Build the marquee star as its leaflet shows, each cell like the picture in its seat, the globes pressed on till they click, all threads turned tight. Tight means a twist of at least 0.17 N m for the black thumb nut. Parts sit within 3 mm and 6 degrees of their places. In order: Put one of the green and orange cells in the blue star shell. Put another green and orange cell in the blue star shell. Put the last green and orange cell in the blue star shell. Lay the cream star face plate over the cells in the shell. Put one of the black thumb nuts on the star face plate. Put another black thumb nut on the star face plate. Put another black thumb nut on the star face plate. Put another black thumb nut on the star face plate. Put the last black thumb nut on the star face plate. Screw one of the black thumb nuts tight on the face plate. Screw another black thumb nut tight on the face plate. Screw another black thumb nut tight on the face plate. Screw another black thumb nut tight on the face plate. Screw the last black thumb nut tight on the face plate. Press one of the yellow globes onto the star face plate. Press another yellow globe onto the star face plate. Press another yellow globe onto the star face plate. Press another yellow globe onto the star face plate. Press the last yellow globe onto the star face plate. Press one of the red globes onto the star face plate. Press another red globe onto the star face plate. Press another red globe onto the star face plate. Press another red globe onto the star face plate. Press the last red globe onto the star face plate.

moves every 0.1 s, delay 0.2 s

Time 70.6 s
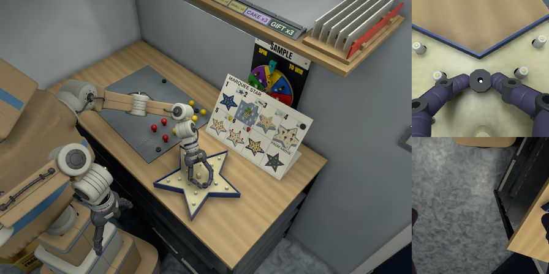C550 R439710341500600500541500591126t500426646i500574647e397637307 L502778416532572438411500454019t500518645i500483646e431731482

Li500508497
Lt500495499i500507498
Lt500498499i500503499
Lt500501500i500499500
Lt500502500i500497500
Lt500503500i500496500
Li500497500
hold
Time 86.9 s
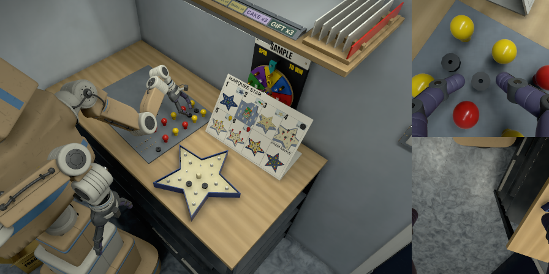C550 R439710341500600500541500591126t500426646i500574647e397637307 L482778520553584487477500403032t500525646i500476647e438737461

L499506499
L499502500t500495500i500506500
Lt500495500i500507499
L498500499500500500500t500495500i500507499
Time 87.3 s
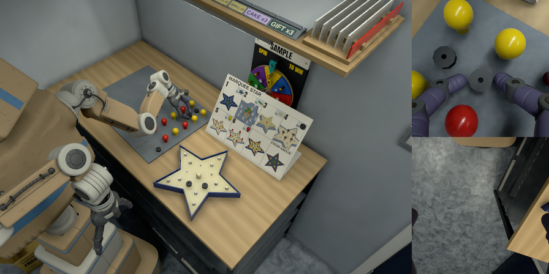C550 R439710341500600500541500591126t500426646i500574647e397637307 L482783520553584488478500402024t500520646i500480647e438738461

Lt500499499i500502499
Lt500495498i500508497
L499499499t500490496i500516494
L499491499t500486495i500521492
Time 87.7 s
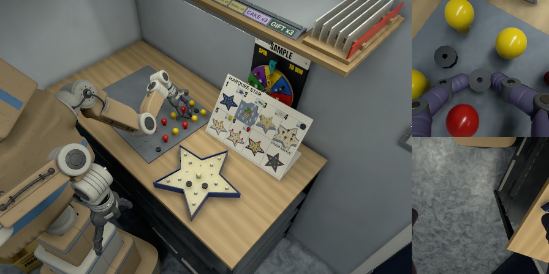C550 R439710341500600500541500591126t500426646i500574647e397637307 L482783520553584488478500402021t500518646i500481647e438738461

L499482498i500519493
L498471493t500490496i500513495
L498467483t500494498i500508498
L498471466500499500500i500509497
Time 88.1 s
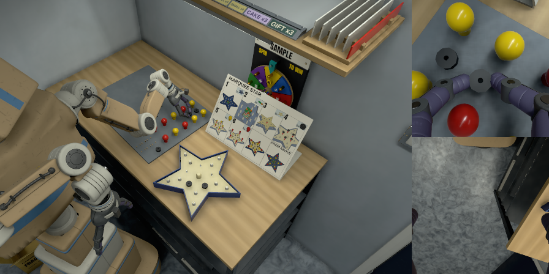C550 R439710341500600500541500591126t500426646i500574647e397637307 L482778519553584488478500402018t500518646i500483646e438738460

L499479449t500492497i500511496
L501489438499498499500t500490497i500514495e491512447
L504495434499498499500t500489496i500516494e487510443
L508498434499498500500t500488495i500517493
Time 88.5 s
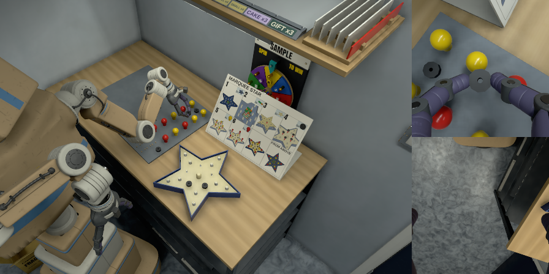C550 R439710341500600500541500591126t500426646i500574647e397637307 L482769501553584490480501402019t500518646i500482647e435742446

L511499434499498500500t500487494i500519492
L514499435
L517499437500498499500t500487495
L521498440500498499500
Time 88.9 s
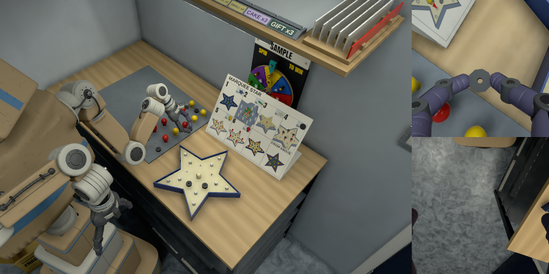C550 R439710341500600500541500591126t500426646i500574647e397637307 L486769478553584491484500401018t500517646i500483646e424746426

L525498440499498499500e467512510
L528498441499498499500e478512527
L530500442e493509536
L530502449499499499500
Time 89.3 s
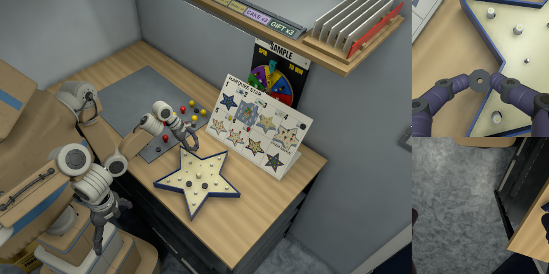C550 R439710341500600500541500591126t500426646i500574647e397637308 L495769453553584493487500401018t500517646i500483646e410751429

L527505457
L519508471
L510509485
L504506495
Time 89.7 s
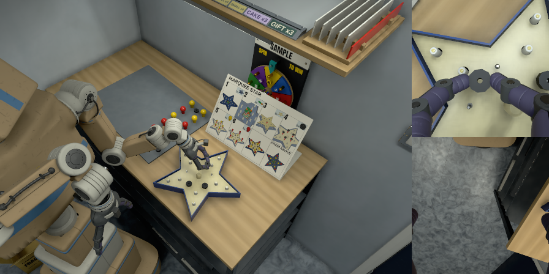C550 R439710341500600500541500591126t500426646i500574647e397637308 L507772432554584494489500401018t500517646i500483646e414751441

Lt500491497i500513495
Lt500495498i500508497
hold
L499499500t500494498
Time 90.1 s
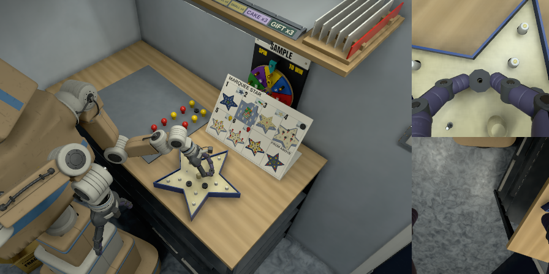C550 R439710341500600500541500591126t500426646i500574647e397637308 L509774431554584493488500401019t500517646i500482646e414751440

L499500499
L499501499
L499502500
L499503500
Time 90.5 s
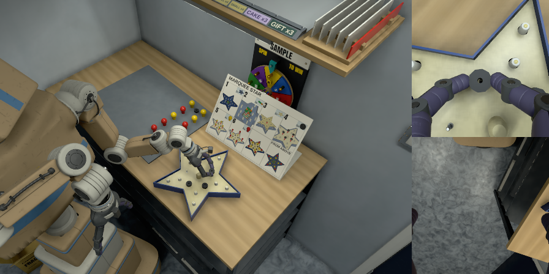C550 R439710341500600500541500591126t500426646i500574647e397637308 L509774430554584493488500401019t500518646i500482646e414751440

L498504500
L498505499
L499504499
L499503500
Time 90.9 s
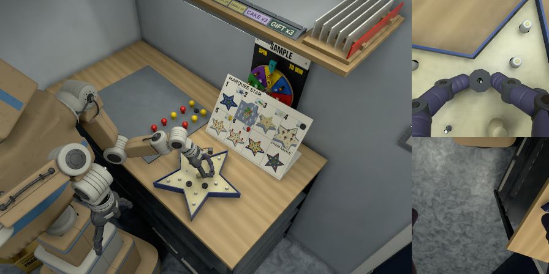C550 R439710341500600500541500591126t500426646i500574647e397637308 L509776431554584493488500401019t500518646i500482646e413751440

hold
hold
hold
Lt500497499i500504499
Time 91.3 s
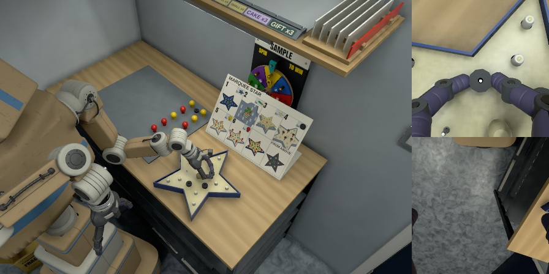C550 R439710341500600500541500591126t500426646i500574647e397637308 L509778430554584493488500401019t500518646i500483646e413752440

Lt500499500i500500501
Lt500502500i500498500
Lt500504500i500496500
hold
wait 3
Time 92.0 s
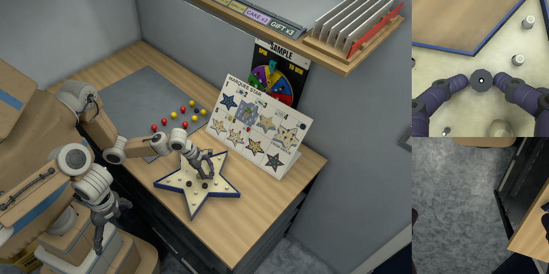C550 R439710341500600500541500591126t500426646i500574647e397637308 L509778431554584493488500401028t500523646i500478647e413752440

L498494500t500502500i500498500
L497488503
L492485512500501500500t500501500
L485487527500503501500
L478490544501506502500
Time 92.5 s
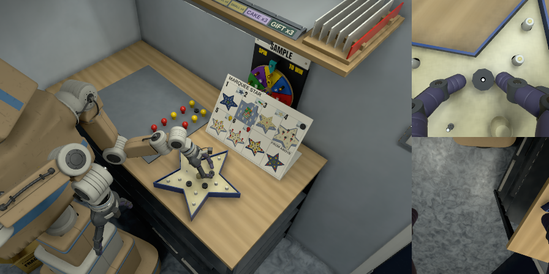C550 R439710341500600500541500591126t500426646i500574647e397637308 L507774434554584493487500401031t500524646i500477647e413752439

L473493557501509503500
L472496564502511504500
L474498567502513505500
L478498570502514505500
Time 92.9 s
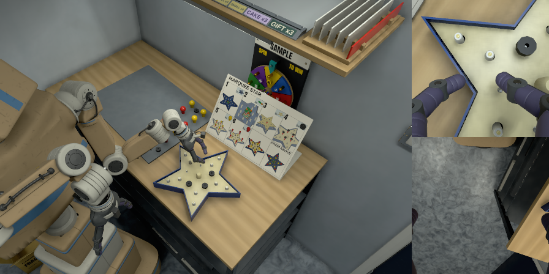C550 R439710341500600500541500591126t500426646i500574647e397637308 L498772453550585487476500403031t500524646i500476647e418747423

L481498572502514505500
L485498572503514505500
L488497571503514505500
L492497571503514505500
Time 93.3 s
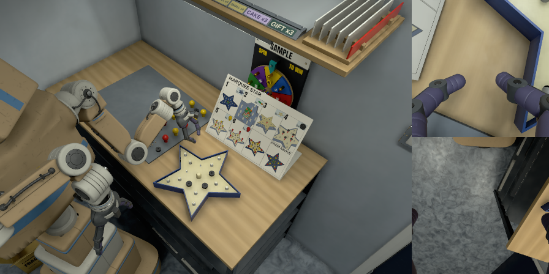C550 R439710341500600500541500591126t500426646i500574647e397637307 L491772482542589480457500410031t500524646i500476647e434742438

L496497572503513504500
L499498568503512503500
L502498563503509502500
L503498553503507502500
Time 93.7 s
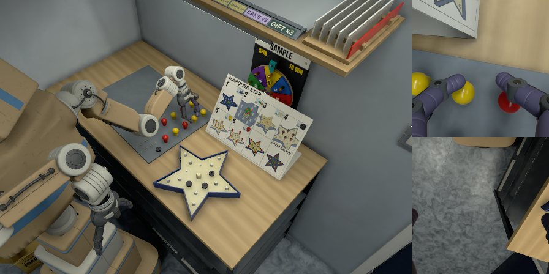C550 R439710341500600500541500591126t500426646i500574647e397637307 L490772511532591475441499420031t500524646i500476647e441733466

L502499537503504501500
L501499522
hold
hold
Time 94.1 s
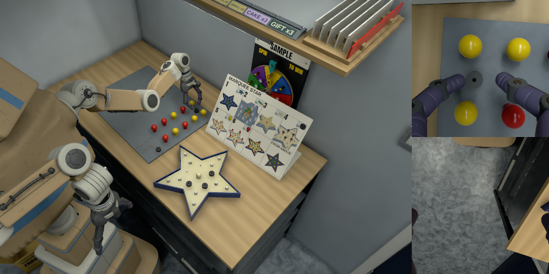C550 R439710341500600500541500591126t500426646i500574647e397637307 L491772528528593475435499424031t500524646i500476647e440722484

L499499499
L499499499500500500500
hold
hold
